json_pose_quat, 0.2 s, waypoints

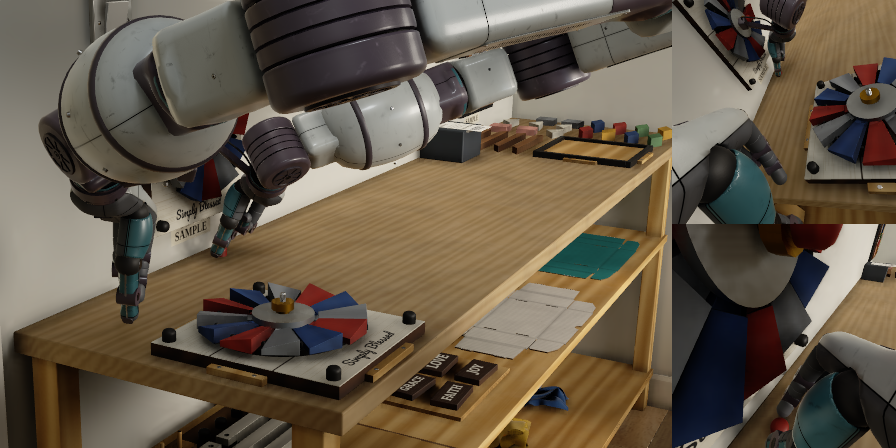R 886 98 23, 43 21 -88, 48 -88 3, 9, tips 22 35 154, 24 75 155, 9 54 87. L 601 502 96, 0 0 -100, -71 70 -1, 23, tips 21 -27 153, 22 -88 154, 9 -55 92. Base. Camera -402 1255 531, 65 -72 -27, -74 -67 2
{"right": {"position": [0.886, 0.098, 0.023], "rotation": [0.047, -0.938, -0.243, -0.241], "gripper": 0.009, "thumb": [0.022, 0.035, 0.154], "index": [0.024, 0.075, 0.155], "middle": [0.009, 0.054, 0.087]}, "left": {"position": [0.601, 0.502, 0.096], "rotation": [0.002, -0.385, 0.923, -0.002], "gripper": 0.023, "thumb": [0.021, -0.027, 0.153], "index": [0.022, -0.088, 0.154], "middle": [0.009, -0.055, 0.092]}, "base": [0.000, 0.000, 0.000]}

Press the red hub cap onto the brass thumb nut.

{"right": {"position": [0.893, 0.100, 0.022], "rotation": [0.046, -0.938, -0.245, -0.242], "gripper": 0.002, "thumb": [0.021, 0.041, 0.153], "index": [0.024, 0.072, 0.155], "middle": [0.009, 0.054, 0.093]}, "left": {"gripper": 0.022, "thumb": [0.021, -0.028, 0.153]}}
